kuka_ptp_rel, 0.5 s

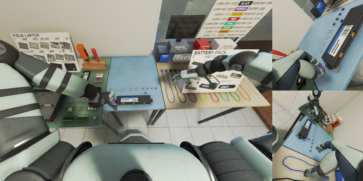R joints 149 60 25 109 34 -36 -103, 446 -270 163, -1 0 -100, 35 94 0, 67, tips 12 0 104, 20 79 105, 5 79 105, -8 34 55. L joints 128 27 32 141 37 40 -8, 394 156 52, 0 1 -100, -98 18 0, 2, tips 13 -28 104, 13 -49 106, 5 -36 58, -8 -35 51. Torso joints 690. Base. Head 0 58. Camera 123 0 609, 53 0 -85, 0 -100 0

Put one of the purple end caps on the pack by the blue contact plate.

R: PTP_REL {A1 0.03, A2 -0.03, A3 0.05, A4 0.10, A5 0.01, A6 0.08, A7 0.10}
R: GRIP(66.6)
L: PTP_REL {A1 -2.58, A2 -12.20, A3 1.23, A4 -2.01, A5 8.35, A6 -0.04, A7 24.35}
L: GRIP(0.0)
